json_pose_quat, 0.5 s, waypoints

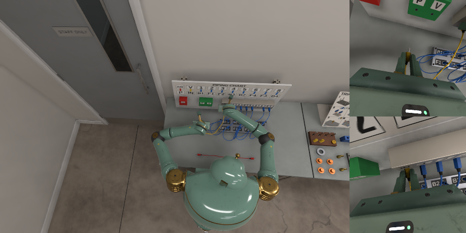R 635 -56 159, 52 0 -85, 0 -100 0, 13. L 503 112 173, 55 -1 -83, -2 -100 0, 13. Base. Camera -44 139 1520, 39 11 -91, 9 -99 -8
{"right": {"position": [0.635, -0.056, 0.159], "rotation": [0.002, -0.963, 0.000, -0.271], "gripper": 0.013}, "left": {"position": [0.503, 0.112, 0.173], "rotation": [0.004, 0.958, -0.010, 0.288], "gripper": 0.013}, "base": [0.000, 0.000, 0.000]}

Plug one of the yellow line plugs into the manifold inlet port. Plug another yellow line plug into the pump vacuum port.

{"right": {"position": [0.636, -0.056, 0.159], "rotation": [0.002, -0.962, -0.001, -0.272], "gripper": 0.027}, "left": {"position": [0.503, 0.113, 0.173], "rotation": [0.002, 0.957, -0.005, 0.290], "gripper": 0.000}}
